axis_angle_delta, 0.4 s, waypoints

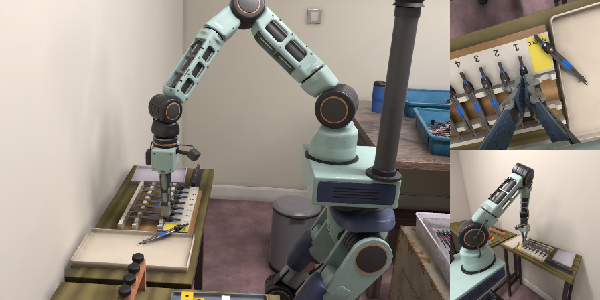R 485 97 858, 0 0 -100, 2 100 0, 2. Base. Camera 300 1355 1471, 2 -94 -33, -100 -3 4

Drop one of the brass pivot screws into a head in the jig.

position: 0.1 0.1 -0.6; gripper: 0.0
base: 0.0 0.0 0.0
